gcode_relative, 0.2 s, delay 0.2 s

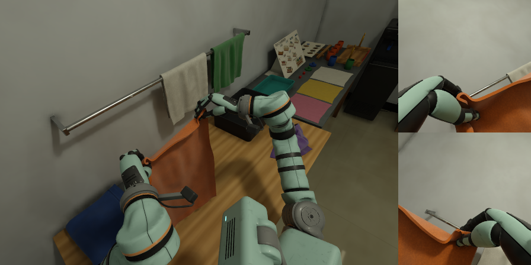R 493 -165 1292, 62 43 -66, 74 -4 67, 0, tips 12 39 105, 19 46 106, 5 50 108. L 504 39 1293, 56 -51 -66, -74 6 -67, 0, tips 17 -25 106, 17 -37 95, 4 -34 90. Base. Camera 193 166 1644, 50 -53 -68, -78 -62 -9

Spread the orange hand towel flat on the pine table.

G4 P0
